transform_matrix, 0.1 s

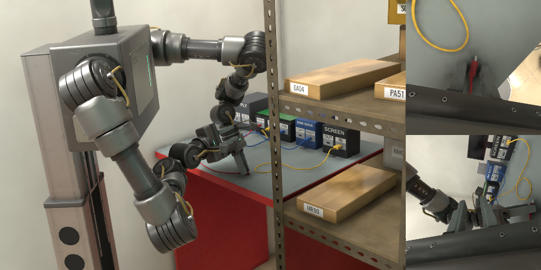R 353 168 189, 61 79 2, 30 -22 -93, 26. L 382 268 18, 31 -20 -93, -24 -96 13, 25. Base. Camera 449 -1301 698, -12 94 -32, 99 10 -9
right matrix: 0.730 0.302 0.613 0.353 -0.574 -0.216 0.790 0.168 0.371 -0.928 0.016 0.189; gripper: 0.026
left matrix: 0.920 -0.242 0.308 0.382 -0.185 -0.961 -0.203 0.268 0.346 0.130 -0.929 0.018; gripper: 0.025
base: 0.000 0.000 0.000

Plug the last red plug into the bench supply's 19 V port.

right matrix: 0.730 0.302 0.613 0.353 -0.574 -0.216 0.790 0.168 0.371 -0.928 0.015 0.189
left matrix: 0.920 -0.243 0.308 0.382 -0.186 -0.961 -0.203 0.268 0.345 0.129 -0.929 0.018; gripper: 0.000
